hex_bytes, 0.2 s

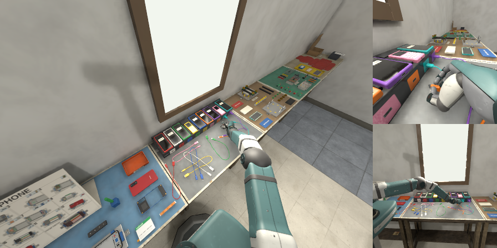R 310 808 666, -41 73 54, 79 -1 61, 2, tips 18 34 106, 18 59 107, 7 43 74. Base. Head 52 50. Camera 825, 0 77 64, 100 0 0

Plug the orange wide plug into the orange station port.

7EC8827FD7EA7F9815F8E8008008008017F980D800800800800800800800800
